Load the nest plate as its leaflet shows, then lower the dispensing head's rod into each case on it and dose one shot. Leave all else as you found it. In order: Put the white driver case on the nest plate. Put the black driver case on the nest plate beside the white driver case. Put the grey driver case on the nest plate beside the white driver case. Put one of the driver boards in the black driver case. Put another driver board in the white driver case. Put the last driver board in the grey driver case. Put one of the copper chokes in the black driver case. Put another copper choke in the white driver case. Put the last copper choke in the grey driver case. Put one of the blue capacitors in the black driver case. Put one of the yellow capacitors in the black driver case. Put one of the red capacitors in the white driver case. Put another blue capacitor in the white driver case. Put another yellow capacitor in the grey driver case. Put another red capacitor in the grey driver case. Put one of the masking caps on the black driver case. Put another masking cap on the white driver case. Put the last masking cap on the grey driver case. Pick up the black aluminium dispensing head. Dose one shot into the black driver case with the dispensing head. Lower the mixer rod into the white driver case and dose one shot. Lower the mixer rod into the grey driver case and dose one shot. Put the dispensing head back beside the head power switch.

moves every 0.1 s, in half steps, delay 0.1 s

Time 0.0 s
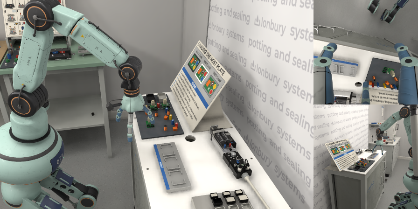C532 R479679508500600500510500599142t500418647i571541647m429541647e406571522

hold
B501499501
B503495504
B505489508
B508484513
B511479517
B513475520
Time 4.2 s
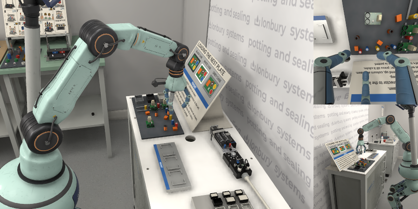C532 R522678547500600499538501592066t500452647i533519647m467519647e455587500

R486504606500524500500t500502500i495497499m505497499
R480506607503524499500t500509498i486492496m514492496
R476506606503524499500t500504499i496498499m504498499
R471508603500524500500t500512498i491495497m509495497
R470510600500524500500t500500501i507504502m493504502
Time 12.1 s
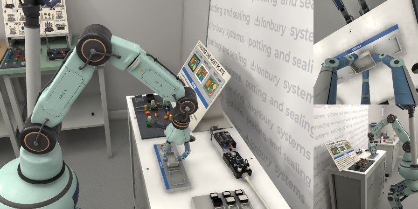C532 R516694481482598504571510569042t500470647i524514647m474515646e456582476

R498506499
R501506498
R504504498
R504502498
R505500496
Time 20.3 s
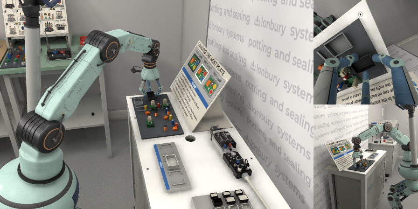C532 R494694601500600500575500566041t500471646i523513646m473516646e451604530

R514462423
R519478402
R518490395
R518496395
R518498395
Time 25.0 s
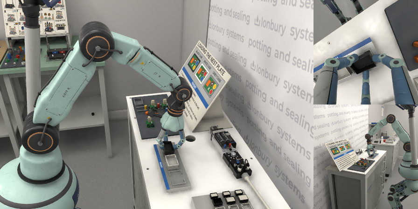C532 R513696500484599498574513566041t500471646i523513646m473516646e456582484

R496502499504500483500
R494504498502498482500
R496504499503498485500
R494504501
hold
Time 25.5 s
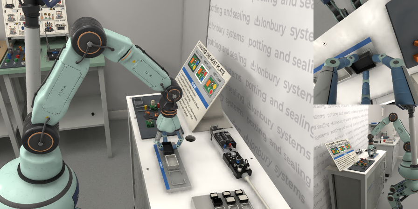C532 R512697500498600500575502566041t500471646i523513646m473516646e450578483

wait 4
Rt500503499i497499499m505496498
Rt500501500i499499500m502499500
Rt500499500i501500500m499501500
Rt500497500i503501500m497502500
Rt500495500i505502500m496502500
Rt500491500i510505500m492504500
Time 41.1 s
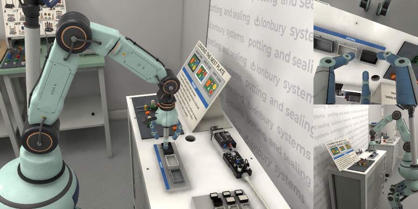C532 R510685496499600499505501600060t500462646i533519647m467519647e441573479

R470500600500516500500
R472500601502518501500
R473500600502518501500
R473502600502518501500
R473502600503520499500
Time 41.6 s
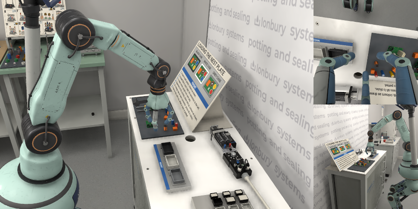C532 R502685523500600499522501598060t500462646i533519647m467519647e440574486

R476504587503522499500
R482504567502520501500
R486510555502514501500
R484516561
R484522554
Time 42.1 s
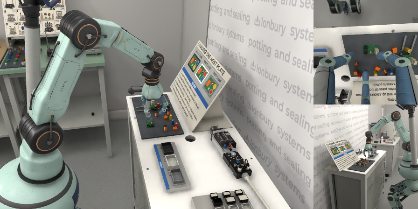C532 R497686543500600500537500593060t500462646i533519647m467519647e442576494

R490526537
R496522517
hold
R498502499500500500500
hold
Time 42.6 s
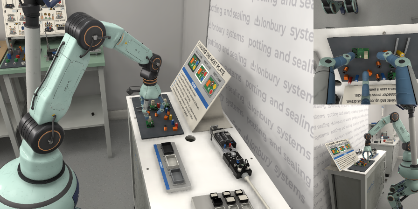C532 R495691550500600500537500593060t500462646i533519647m467519647e445579499

R500500500
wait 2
R502512501t500506500i495497500m505497500
R502524501500502500500t500512500i490494500m511494500
R502526501t500512500i490494500
R500522500t500511500i490494500m510494500
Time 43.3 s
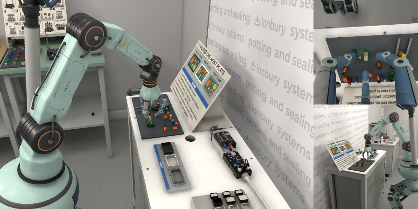C532 R495694550500600500538500593050t500468646i529517647m471516647e446580500

Rt500502499i496498499m504498499
R500504500t500504499i494497498m506497498
Rt500501500i498499500m502499500
Rt500505499i495497498m505497498
hold
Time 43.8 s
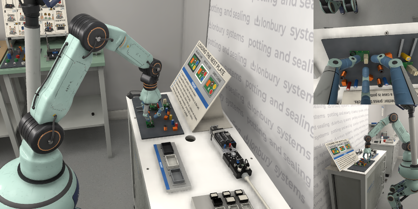C532 R495697550500600500538500593028t500478646i519511645m481511646e447581501

Rt500501500i499500500m501500500
Rt500501501i500500502m501500502
Rt500502501i500500502
Rt500503501i498499501m502498501
Rt500504500i497498500m504497500
Rt500504500i496498500m504497500
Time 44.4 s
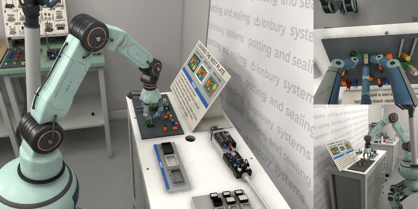C532 R495697550500600500538500593021t500482646i517510646m484509647e447581501

Rt500505500i496498500m505498500
Rt500504500i496498500m505498500
Rt500504500i496497500m505497500
Rt500505500i496497500m505497500
Rt500499500i501500500m505497500
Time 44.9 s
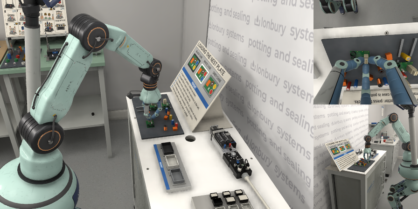C532 R495696550500600500538500593008t500488647i512508647m491506647e447581501

Rt500502499i497498498m503498498
R500498500t500505497i492495496m506496496
R500486500i493496497m503498497
R501468498
R503452492i495496497
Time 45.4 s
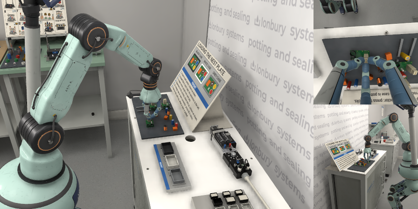C532 R495694550500600500538500593005t500489647i511507647m493504646e445580500

R507444478t500504498
R518452450i496495497
R530468424500498500500
R534484412500496500500
R535494410500496500500t500505498i495495497m504498498
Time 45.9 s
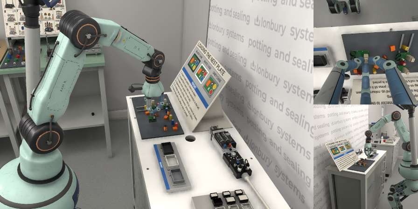C532 R499683540500600500537500593005t500489646i511507647m493504646e442576492

R537498407498496499500i494495497
R536500409497496501500t500506497i493494496m505498497
R535502410497496501500
R534506412498496499500
R529512423
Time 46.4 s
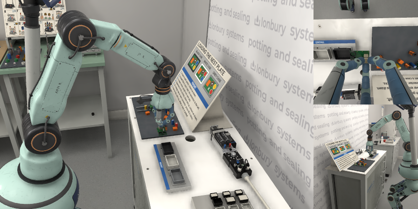C532 R508683515500600500534500594004t500489646i511507647m494504646e442574485

R522520440500498500500
R513526465
R504528486
R499518497
hold
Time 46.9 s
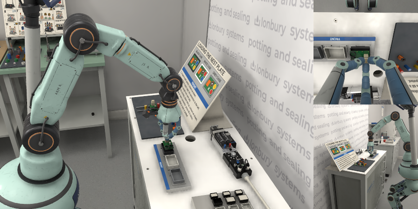C532 R513688502499600501532500595004t500489646i511507647m494504646e445576482

Ri494493496m503498498
hold
hold
hold
hold
R502500501499500504500
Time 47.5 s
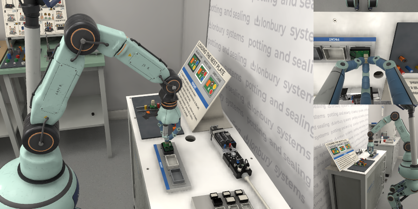C532 R513689502500600500532500595004t500489646i511506647m494504646e446576482

R504500501503498514500
R506498499504498519500
R506498499505498522500
R504498501504496524500
R504500501504496524500
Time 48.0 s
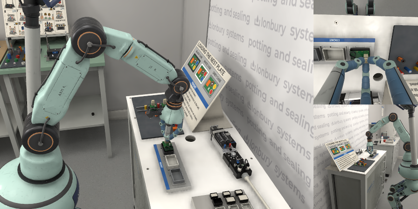C532 R514688502487599502531502595004t500489646i511506647m494504646e451579483

R503500499505498522500i493493496m502498499
R503500499505498522500
R503502499503498517500
R503504499502498508500
R500506500
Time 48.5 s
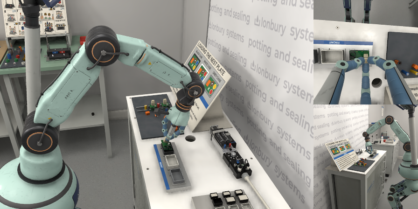C532 R514688502468595505527504596005t500489646i511506647m493504646e461586483

R500506500
R501506498
R504504498
R507502497
R507500497
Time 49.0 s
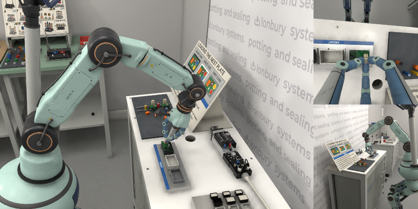C532 R515690502467594505527504596005t500489646i511506647m493504646e462587483

R506502499498500499500
R502502501492500497500
R501504503489498498500
R499504504488498497500
R499504504489502498500
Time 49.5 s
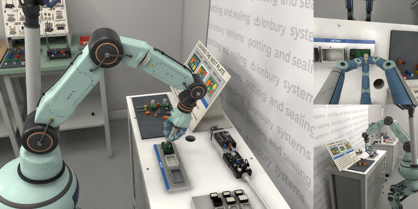C532 R516690501468595501527508596005t500489646i511506647m493504646e463588484

R502504504491508499500
R501504503494508494500
R494502501500504486500
R491500499504500479500
R489500498504500476500
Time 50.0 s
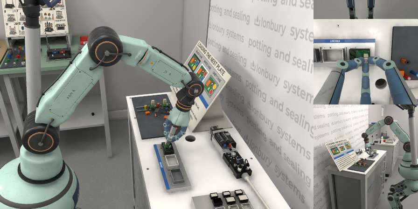C532 R516691502473596496531512594005t500489646i511506647m493504646e460586485

R491502499503500481500
R496506499
R498508499
R500508500
R499510502
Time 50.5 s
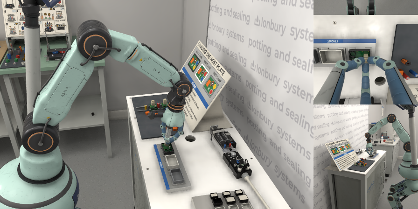C532 R514692502486599499532506594005t500489646i511506647m493504646e454581484

R497510501
R498508499
hold
hold
hold
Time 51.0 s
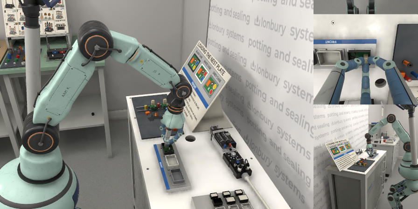C532 R514694502486599499532506594004t500489646i511506647m493503646e455582484

Rt500503499i496496498m501500500
Rt500501500i499500500m501500500
Rt500498500i502501500m498501500
Rt500496500i504502500m496502500
Rt500492499i506503499m490505500
Rm491505501
